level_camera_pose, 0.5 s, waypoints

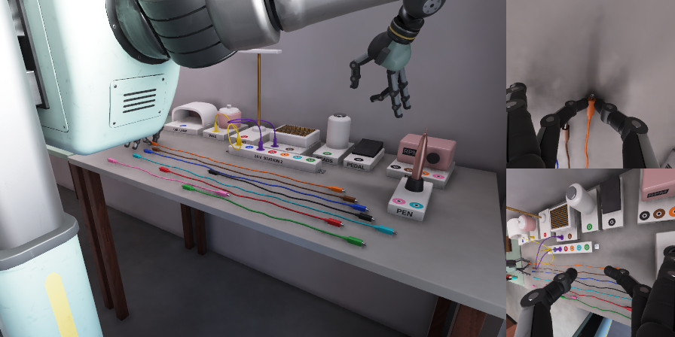R 279 132 815, -22 84 50, 74 48 -47, 40, tips 0 -30 145, 23 103 129, 0 28 147, -23 101 131. L -394 382 1191, 0 100 0, 54 0 84, 7, tips 0 14 145, 23 -95 136, 0 -10 146, -23 -96 135. Base. Camera 1180, 0 39 92, 100 1 0
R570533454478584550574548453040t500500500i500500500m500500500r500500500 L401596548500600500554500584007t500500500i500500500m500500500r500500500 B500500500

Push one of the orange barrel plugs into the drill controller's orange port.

R564537458t500500501i500499500r500502498 L402591547500600499555501583000t500491497i500506505m500512495r500512509
